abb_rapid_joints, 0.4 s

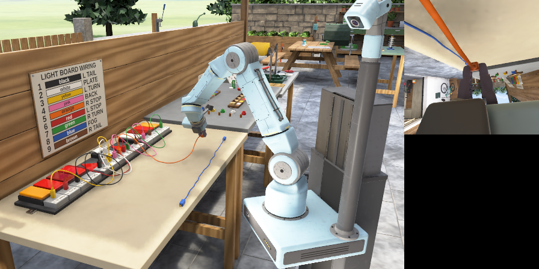R joints 48 25 -7 114 -62 50 -81, 255 -444 917, -37 -44 -82, 77 -64 0, 12. Torso joints 427. Base. Camera 631 1047 1460, -23 -91 -33, -97 24 0
MoveAbsJ [47.6,24.7,-7.4,113.8,-61.6,50.4,-81.2], vmax, fine, tool0;
g_MoveTo 11.7;
Set_torso [426.5];
Set_base [0.0,0.0,0.0];

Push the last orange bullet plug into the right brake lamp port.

MoveAbsJ [55.9,30.4,-2.4,92.1,-40.9,70.2,-97.2], vmax, fine, tool0;
g_MoveTo 0.0;
